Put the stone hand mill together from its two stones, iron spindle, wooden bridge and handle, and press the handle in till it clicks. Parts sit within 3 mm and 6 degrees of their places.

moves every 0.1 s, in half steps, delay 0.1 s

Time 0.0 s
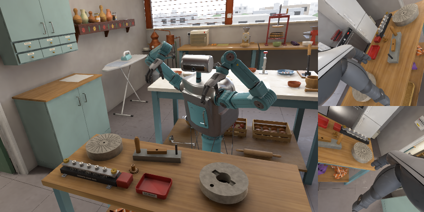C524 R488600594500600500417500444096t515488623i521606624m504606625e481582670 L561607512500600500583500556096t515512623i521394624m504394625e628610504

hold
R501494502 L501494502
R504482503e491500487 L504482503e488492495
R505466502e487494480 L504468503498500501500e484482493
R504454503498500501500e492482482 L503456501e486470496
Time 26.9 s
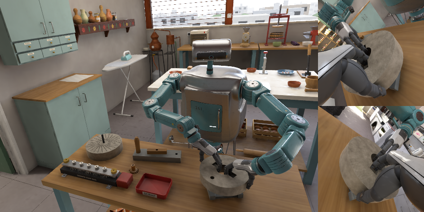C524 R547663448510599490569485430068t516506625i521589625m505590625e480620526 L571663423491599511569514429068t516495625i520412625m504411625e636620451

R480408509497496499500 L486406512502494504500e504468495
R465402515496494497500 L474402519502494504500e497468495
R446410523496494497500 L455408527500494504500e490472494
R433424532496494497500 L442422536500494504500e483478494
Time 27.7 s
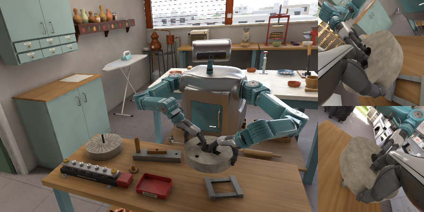C524 R528641456510599490575486435068t516507625i521589625m505590625e467611534 L554641433490599510575514435068t516495625i520412625m504411625e631613449

R412480544497496499500 L420478546e458496498
R412478544497496499500 L419478547501496506500e453496498
R412478544496496497500 L419476547501494506500e450496500
R414480543496494497500 L420478546500494504500e446494502
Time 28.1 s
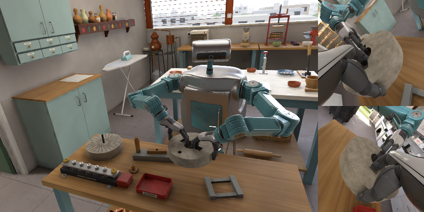C524 R508641465511599491577486438068t516506625i521589625m505590625e456613549 L534641443489599510577515438068t516495625i520412625m504411625e618613448

R414478543497494499500 L420478546500496504500e446492505
R414478543497496499500 L420478546501496506500e442492507
R412478544497496499500 L419478547501494506500e439490509
R411478542496496497500 L419476547500494504500e439488513
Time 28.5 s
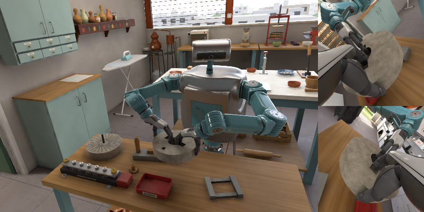C524 R492641472511599491579486441068t516506625i521589625m505590625e452614556 L519641451489599510579514441068t516495625i520412625m505411625e609613449

R414478543496496497500 L420476546500494504500e433488516
R414478543497496499500 L420476546e436488521
R414478543497496499500 L420478546501496506500e436486524
R416478542496496497500 L422476545501494506500e438486528
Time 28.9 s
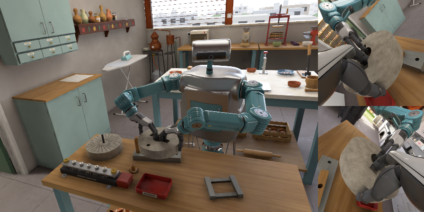C524 R472641482512599492581486444068t516506625i521589625m505590625e448614566 L500641462489599509581514444068t516495625i520412625m505411625e590610454

R426480536496496497500 L431476540e443486529
R439478531496496500500 L444476535500496504500e453486526
R458478523 L461478524e466490521
R473478517 L476478518e483492514
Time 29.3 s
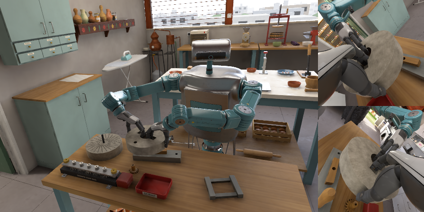C524 R457641488512599492583486446068t516506625i521589625m505590625e447613569 L486641470489599508583514446068t516495625i520412625m505411625e579609459

R487480509 L490478510e494492506
R496480505 Le502494499
L503478501
hold
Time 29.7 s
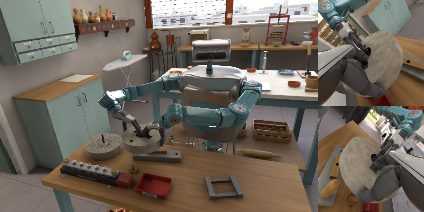C524 R454640490512599492583486447068t516506625i521589625m505590625e446613570 L483641471488599508583514447068t516495625i520412625m504411625e577608460

R501480502496500497500 L503478501500500504500 B500499499
B502493495
B505481488
B510468480
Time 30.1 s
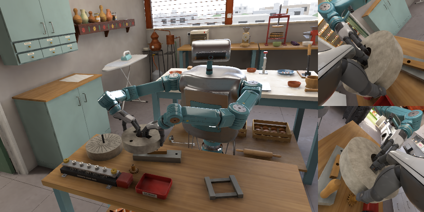C524 R454640490512599492583486446068t516506625i521589625m505590625e445613570 L482641471488599508583514446068t516495625i520412625m505411625e576608461

L495480507 B513456472
B515448467
R498482505 B516444465
B516443464
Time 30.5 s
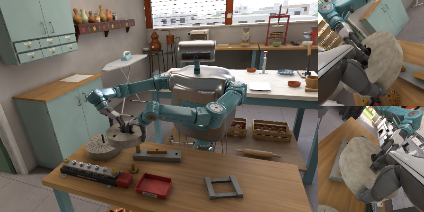C524 R425640510511599490578485439068t516506625i521589625m505590625e422613593 L452641488489599509578514439068t516495625i520412625m505411625e540608470

B516446465
B514451469
B511460474
B508471481
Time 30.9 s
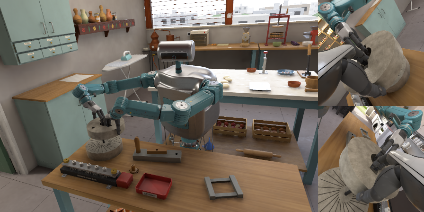C524 R396640534510599489571485431068t516506625i521589625m505590625e403613616 L420641510490599510571514431068t516495625i520412625m505411625e508608482

B505485490
hold
hold
hold
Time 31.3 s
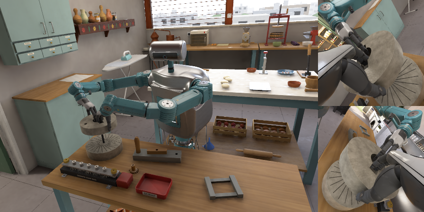C524 R388640541510599489569485429068t516506625i521589625m505590625e399613620 L412641516490599510569514429068t516495625i520412625m505411625e502608484

hold
hold
hold
hold
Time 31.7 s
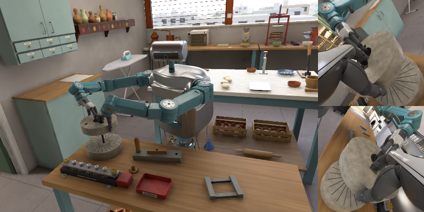C524 R389640540510599489569485429068t516506625i521589625m505590625e400613620 L413640516490599510569514429068t516495625i520412625m505411625e503608484

hold
hold
R505498502500500500500 L507498501500500500500
R509510500 L510510497
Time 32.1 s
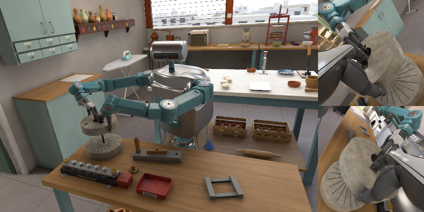C524 R389640540510599489569485429068t516506625i521589625m505590625e400613620 L413640516490599510569514429068t516495625i520412625m505411625e503608484

R510520497 L510520497
R508524498 L509524495
R506532499 L508530498
R505536502 L507536501
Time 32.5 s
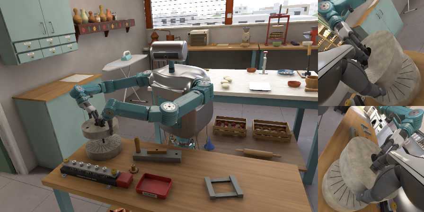C524 R390647540509599490569486429068t516506625i521589625m505590625e400616620 L414647515491599510569513429068t516495625i520412625m505411625e504612483

R504540503 L505538502
R502538504 L504538503
R501532502 L503532501
R501524502 L503522501
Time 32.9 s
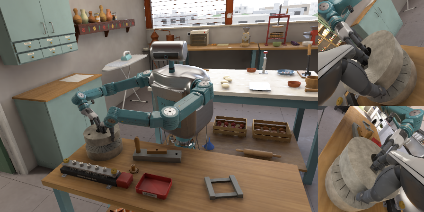C524 R391659539510599490569486429068t516506625i521589625m505590625e401622620 L415659515491599510569513429068t516495625i520412625m505411625e505619484

R502514504 L504514503e503512501
R502508504 L504508503e502508499
R502498504e499498503 Le504504498
Re499494503 Le504498498
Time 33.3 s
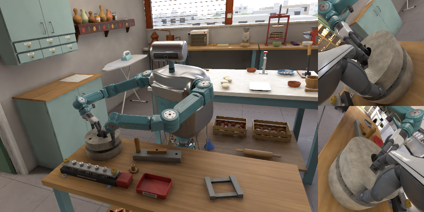C524 R391664539509599490569486429068t516506625i521589625m505590625e402624621 L415665515491599510569513429068t516495625i520412625m505411625e505622484

hold
hold
R501490502 L503490501
R501494502496500502500 L502494499499500503500
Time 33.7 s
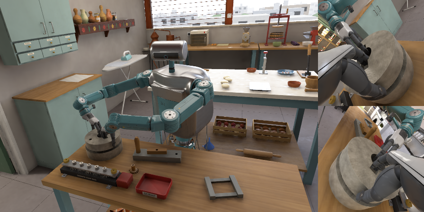C524 R391665539509599490569486429068t516506625i521589625m505590625e402623621 L415665515491599510569513429068t516495625i520412625m505411625e505622485

R501496502 L503496501
R502496504497500499500 L504494503
R502496504 L504496500
R501496502 L503496501e504502498
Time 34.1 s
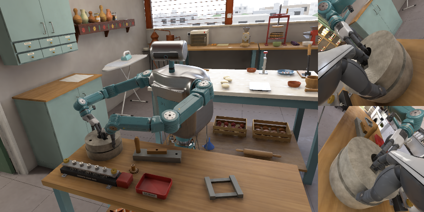C524 R391667539509599489569486429068t516506625i521589625m505590625e402625621 L415668514491599509570513429068t516495625i520412625m505411625e505623485

R501492502 L503492501e503500496
Le503498496
hold
hold
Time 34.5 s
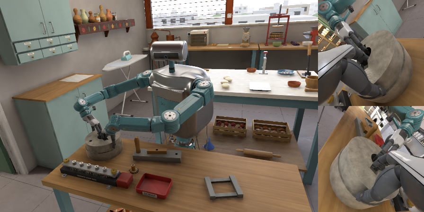C524 R391668539509599489569486429068t516506625i521589625m505590625e402625621 L415668514490599509569513429068t516495625i520412625m505411625e505623485

R503502501t500517499i500489500m500493499 L503502501t500482499i500511500m500506499
Rt500499500i500499500m500499500 Lt500501500i500501500m500501500
Ri500501500m500501500 L503502501i500499500m500499500
Rt500499500i500502500m500502500 Lt500501500i500498500m500498500
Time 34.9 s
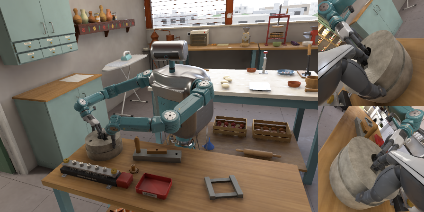C524 R391668539509599488569485429071t516504625i521590625m505590625e402625621 L414668515490599509569514429071t516497625i520411625m505410625e505624485

Ri500502500m500503500 Lt500501500i500498500m500498500
Rt500499500i500503500m500503500 Lt500502500i500498500m500497500
Rt500494500i500505500m500504500 Lt500504500i501494500m500495500
Li501494500m500496500
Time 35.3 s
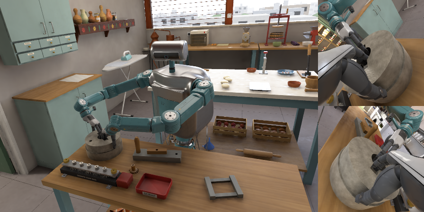C524 R391668539509599488569485429076t516502625i521593625m505594626e402625621 L415668515490599509569514429076t516499625i520408625m505407625e505624485

Rt499497500i500502500
Lt499501500i500499500
Rm499500500 Li500501500m499500500
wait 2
R500484500 L500482500
R500466500 L500464500
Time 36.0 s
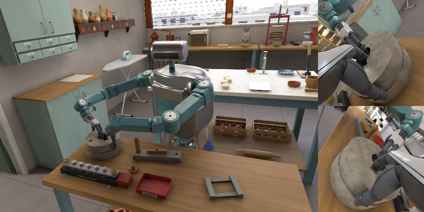C524 R391668539509599488569485429083t515498625i521596625m504596625e402625621 L415668515490599509569514429083t515502625i521404625m504404625e505623485

R500450500 L500450500e500468491
R501442502t500501500i500498500m500498500 L502442499500498500500e500462488
R504428498503508501500t500507500i500492500m500492500 L501436493499488498500
R513422495503516501500t500511500i500488500m500488500e492462514 L502434483498476496500
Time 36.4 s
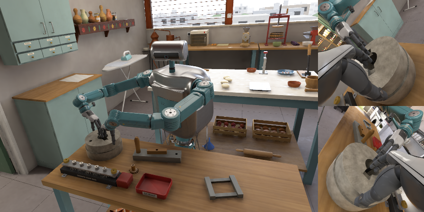C524 R391657539509599488569485429081t515499625i521594625m504594625e401620621 L415657514490599509570514430083t515502625i521404625m504404625e506616482

R540434482503520501500t500510500i500489500m500488500 L507440462497468495500
R570454470504522500500t500510500i500489500m500489500 L509448442498464492500
R590476460504522500500t500509500i500495500m500495500 L511456425498464492500
R597492456503522501500i500495500m500496500 L512458418496464493500
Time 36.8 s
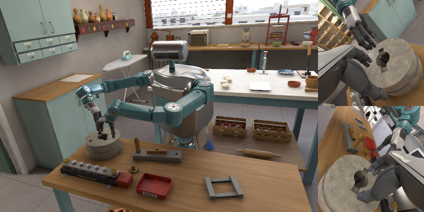C524 R399645536507599490559488420056t515510625i521581626m504581626e400616624 L416646507492600505584510446083t515502625i521404625m504404625e509610478

R599498457502522499500t500505499i500494499m500496499 L511460416496464493500
R599498457502520499500t500499500i500498500m500498500e499490473 L512460418496464493500
R599500457502520499500t500504500i500497500m500498500 L511462421497464495500
R599500457503520501500t499500500i500502500m500501500 L511466428497468495500e512464493
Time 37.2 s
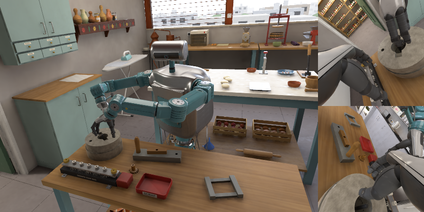C524 R420644527504600491546490412044t515517624i521575625m504576625e400615620 L419638489496600502595504470083t515502625i521404625m504404625e513603475

R599500457504520500500 L507476446497476495500
R598498455502522499500t500499500 L504484466498486496500
R599500457502522499500 L503492485499494498500
R599500457503520501500
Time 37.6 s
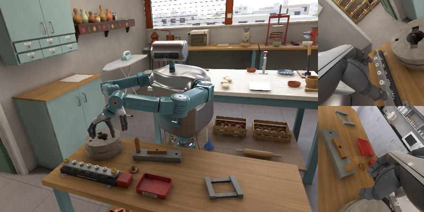C524 R441644518503600493532493406045t515517624i521577625m504577625e401613607 L421633477500600500599500488083t515502625i521404625m504404625e515597474

R599500457503520501500 L500498500
R599500457503522501500e540486403
R598504458504522500500e550486404
R595510457504522500500e560492405
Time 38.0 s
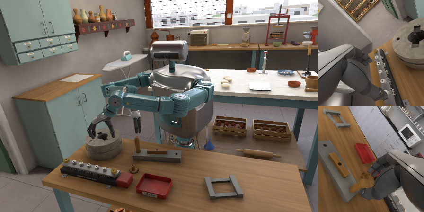C524 R465645507501600496515496401045t515517625i521577625m504577625e411610582 L421632477500600500599500488083t515502625i521404625m504404625e515597474

R588532461503524501500e565506414
R575556466503526501500 L500502500
R549574477503524501500
R528580489503520501500
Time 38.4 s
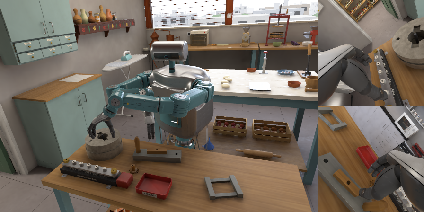C524 R481651500500600499500499400045t515517625i521577625m504577625e422612569 L421632477500600500599500488083t515502625i521404625m504404625e515597474

R511566496500514500500
R502544499
R500522500500502500500
hold
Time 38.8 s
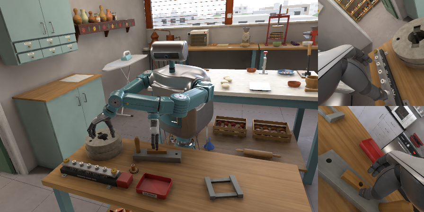C524 R484665499500600500489500401045t515517625i521577625m504577625e427620566 L421632477500600500599500488083t515502625i521404625m504404625e515597474

R500500500
hold
R500502500
R500510500
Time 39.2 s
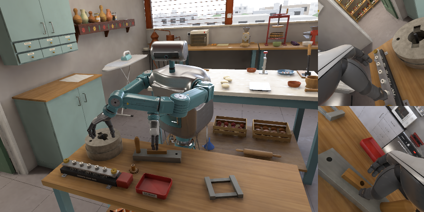C524 R484666499500600500489500401045t515517625i521577625m504577625e427620566 L421632477500600500599500488083t515502625i521404625m504404625e515597474

R500518500
R499528498
R499536498e502514504
R501532497e502512504
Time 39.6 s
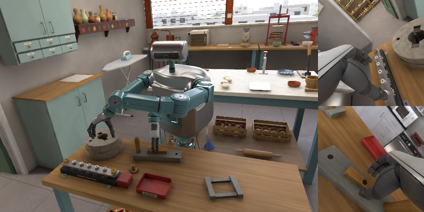C524 R484670499500600500489500401045t515517625i521577625m504577625e427622566 L421632477500600500599500488083t515502625i521404625m504404625e515597474

R500524500e502510504
Re499506503
R500504500
hold
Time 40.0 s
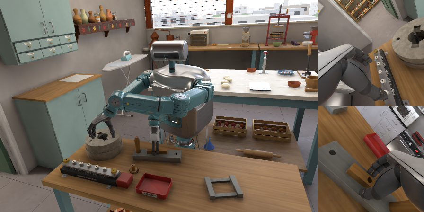C524 R484675499500600500489500401045t515517625i521577625m504577625e428624567 L421632477500600500599500488083t515502625i521404625m504404625e515597474

Rt500504500i500498500m500497500
Rt500509500i500492500m500492500
Rt500512500i500489500m500488500
Rt500501499i500495500m500496500
Rt501509498i500496499m500498499
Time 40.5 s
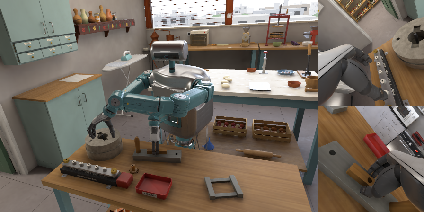C524 R484675498500600500489500401027t515526625i521568625m504568625e428624567 L421632477500600500599500488083t515502625i521404625m504404625e515597474

Rt500501500i500499500m500498500
Rt500502500i500497500m500496500
Rt499501501
Rt500508498i500496499
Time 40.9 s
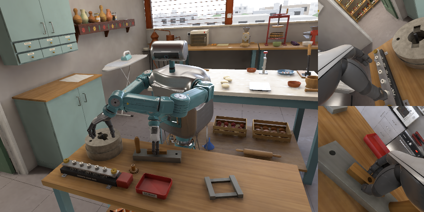C524 R484675498500600500489500401023t515528624i521566625m504566625e428624567 L421632477500600500599500488083t515502625i521404625m504404625e515597474

Rt502520494i500489497m500495498
Rt503525491i499485495m501493497
Rt502520493i499487496
Ri499486496m500492497
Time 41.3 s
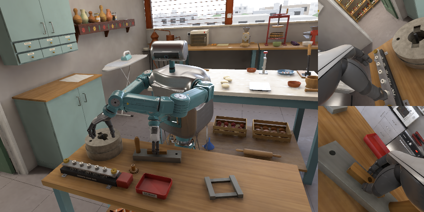C524 R484675498500600500489500401019t516531624i521565625m504565625e428624567 L421632477500600500599500488083t515502625i521404625m504404625e515597474

Rt501517495i500488497m500493498
Rt501515495i500489497
Rt501512497i500492498m500495499
R500492500t501510497i500493498m500496498
R500482500t501508498i500494499
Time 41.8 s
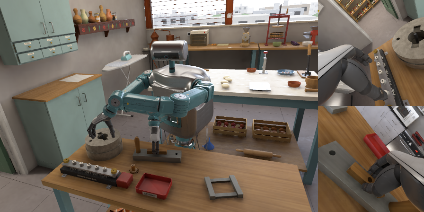C524 R484674498500600500489500401019t515530624i521565625m504565625e428624567 L421632477500600500599500488083t515502625i521404625m504404625e515597474

R500470500t500507498i500495499m500497499
R500464500
R500468500t500506498i500496498m500498499
R500476500t500506499i500496499
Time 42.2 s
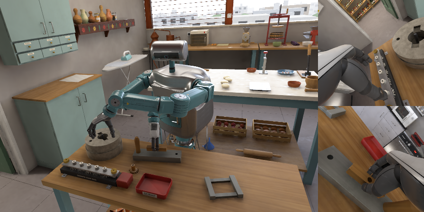C524 R484667498500600500489500401020t515530624i521565625m504565625e427621566 L421632477500600500599500488083t515502625i521404625m504404625e515597474

R500488500
R500496500t501510498i500494499m501496499
Rt501511497i499493498
hold
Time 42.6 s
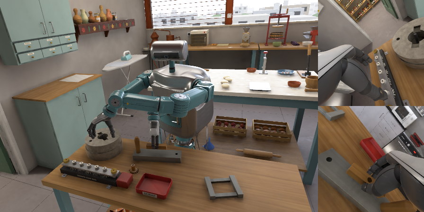C524 R484666498500600500489500401020t515530624i521565625m504565625e427620566 L421632477500600500599500488083t515502625i521404625m504404625e515597474

R500496500t501508498i500495499m500496499
R500484500500502500500
R500466500500508500500t501507498i500496499m500497499
R495440503500514500500t500506499e501462490
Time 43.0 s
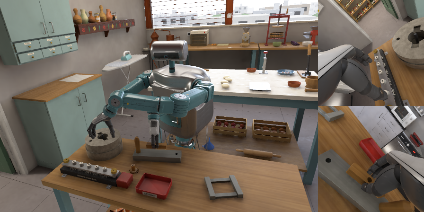C524 R484662498500600500486500401020t516530624i521565625m504565625e427618565 L421632477500600500599500488083t515502625i521404625m504404625e515597474

R483420507501520502500t500505499i500497499e500448491
R456420515502526504500i500497499m500498499e487450505
R430434522502530504500t500505499e472460520
R411460529502530504500
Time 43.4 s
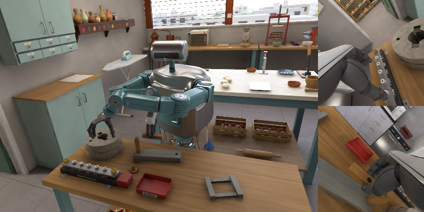C524 R476647501498600501469500405020t516529624i521565625m504565625e424609566 L421632477500600500599500488083t515502625i521404625m504404625e515597474

R402482533502526504500
R398494535502524504500
R397498536502524504500
R396500535502524504500e457496563
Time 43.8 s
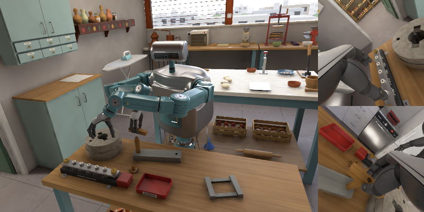C524 R454644509496600502452500412020t516529625i521565625m504565625e414608578 L421632477500600500599500488083t515502625i521404625m504404625e515597474

R397500534502524504500e460494563
R398500535502524504500e466496562
R398500535504522503500e468500563
R396500535502522504500e473498563
